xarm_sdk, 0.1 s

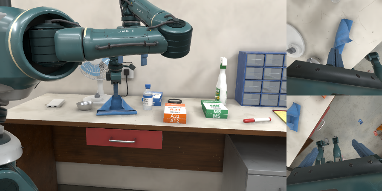R 380 -172 395, 0 0 -100, 0 -100 0, 110. L 532 101 207, 13 16 -98, -60 -78 -21, 2. Base. Camera -247 -827 469, 71 67 -22, 69 -72 1
right.set_servo_cartesian([379.6, -172.1, 394.6, 180.0, 0.0, 0.0])
right.set_gripper_position(850)
left.set_servo_cartesian([532.0, 100.5, 207.2, -168.1, -0.2, -37.6])
left.set_gripper_position(14)
base.move(0.0, 0.0, 0.0)

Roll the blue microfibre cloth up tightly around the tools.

right.set_servo_cartesian([379.7, -171.6, 394.6, 180.0, 0.0, 0.0])
left.set_servo_cartesian([548.1, 121.6, 204.2, -170.6, -0.3, -37.6])
left.set_gripper_position(26)
base.move(0.1, -0.2, 0.0)
